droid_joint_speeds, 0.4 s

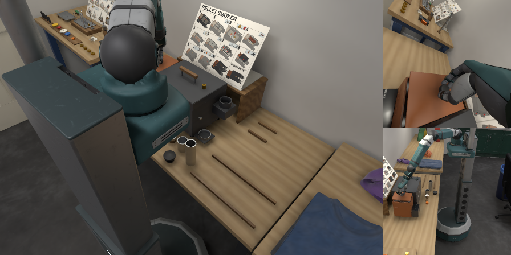R joints -44 78 61 1 -4, 571 506 989, 5 0 -100, 69 73 4, 17, tips 15 30 124, 21 61 126, 4 63 125. Torso joints 923. Base. Camera -205 -395 1658, 54 47 -70, 66 -75 1

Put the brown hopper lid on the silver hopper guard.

[0.00, 0.06, -0.06, 0.01, 0.00, 0.97, 0.000, 0.000, 0.000, 0.000, 0.000, 0.000, 0.000, 0.000, 0.000, 0.000, 0.000, 0.000, 0.000]
